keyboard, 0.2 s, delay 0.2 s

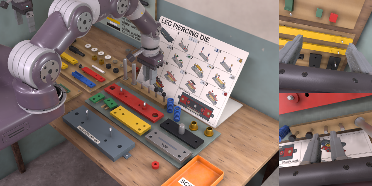R 37 847 1189, 0 100 -1, -70 1 71, 23. L -519 771 1507, 0 100 0, -71 0 71, 94. Base. Camera 934, 0 61 79, 100 0 0

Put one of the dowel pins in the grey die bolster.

R> f19
